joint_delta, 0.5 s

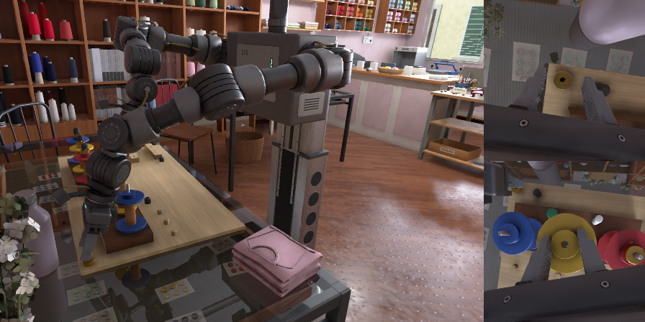R joints 100 7 -107 95 -65 -18 -17, 601 -23 205, 45 11 -89, 25 -97 0, 34. L joints 86 2 -128 44 -43 10 -46, 740 139 58, 34 -6 -94, -18 -98 0, 48. Torso joints 757. Base. Camera 855 878 548, -57 -74 -36, -80 60 4

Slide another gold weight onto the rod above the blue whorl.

R465493482486521469485467 B500500500
